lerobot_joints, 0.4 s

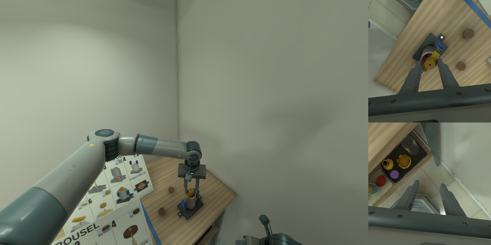R joints 16 59 -58 132 -153 69 76, 407 -259 782, 33 16 -93, -11 -97 -21, 56. L joints 86 15 -101 98 -96 78 -97, 560 -7 939, 0 0 -100, 2 100 0, 41. Torso joints 791. Base. Camera 147 3 1546, 89 5 -45, 6 -100 0
{"right_j1.pos": 16.0, "right_j2.pos": 58.8, "right_j3.pos": -58.4, "right_j4.pos": 132.0, "right_j5.pos": -152.8, "right_j6.pos": 68.8, "right_j7.pos": 76.1, "right_grip.pos": 44, "left_j1.pos": 86.0, "left_j2.pos": 14.9, "left_j3.pos": -101.2, "left_j4.pos": 98.2, "left_j5.pos": -96.0, "left_j6.pos": 78.4, "left_j7.pos": -97.0, "left_grip.pos": 32, "t1.pos": 791.0, "forward.pos": 0.0, "left.pos": 0.0, "turn_left.pos": 0.0}

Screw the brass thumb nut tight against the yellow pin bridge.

{"right_j1.pos": 16.2, "right_j2.pos": 58.9, "right_j3.pos": -58.3, "right_j4.pos": 132.3, "right_j5.pos": -152.6, "right_j6.pos": 69.0, "right_j7.pos": 76.1, "right_grip.pos": 44, "left_j1.pos": 84.9, "left_j2.pos": 15.2, "left_j3.pos": -99.3, "left_j4.pos": 98.3, "left_j5.pos": -96.9, "left_j6.pos": 80.0, "left_j7.pos": -38.5, "left_grip.pos": 32, "t1.pos": 789.0, "forward.pos": 0.0, "left.pos": -0.1, "turn_left.pos": 0.0}
